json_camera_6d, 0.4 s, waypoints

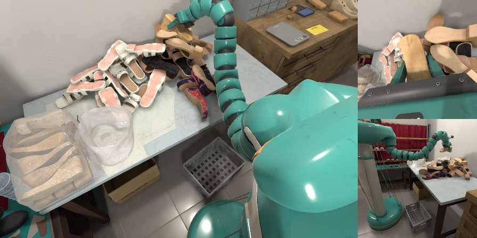R -23 -467 987, -63 7 77, 70 -38 61, 51. Camera 1617, -2 -57 -82
{"arm": {"position": [-0.023, -0.467, 0.987], "rotation": [-0.337, -0.922, -0.192, 0.698, -0.381, 0.606], "gripper": 0.051}}

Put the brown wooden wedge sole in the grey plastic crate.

{"arm": {"position": [0.130, -0.474, 0.992], "rotation": [-0.255, -0.930, -0.266, 0.715, -0.367, 0.595], "gripper": 0.041}}
